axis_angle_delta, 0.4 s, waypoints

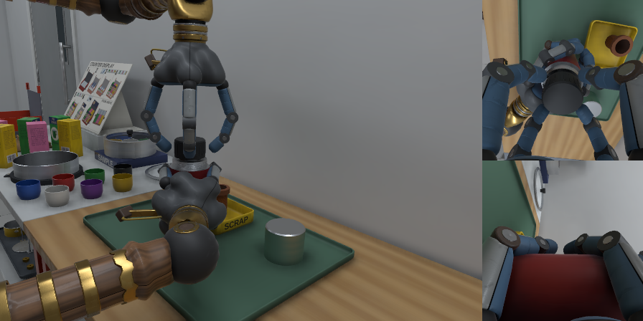R 634 0 113, 20 98 0, 68 -14 72, 24, tips 0 -23 171, 17 -1 170, -2 20 171, -16 1 171. L 623 -56 215, 0 -1 -100, 22 98 -1, 68, tips 0 44 178, 44 0 179, 0 -44 179, -44 0 179. Camera 490 -713 370, 33 91 -27, 94 -33 4

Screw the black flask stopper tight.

right position: 0.1 0.0 0.0; rotation: 0.17 0.98 0.13 1.0; gripper: 0.9; thumb: -0.2 1.7 -0.9; index: -2.0 1.8 -1.2; middle: 1.9 -1.7 -1.0; ring: 1.6 -1.8 -0.9
left position: 0.0 0.0 0.2; rotation: -0.05 0.10 -0.99 6.2; gripper: 3.9; thumb: 0.0 -1.0 -0.1; index: -1.1 0.0 -0.2; middle: 0.0 1.2 -0.2; ring: 1.1 0.0 -0.2
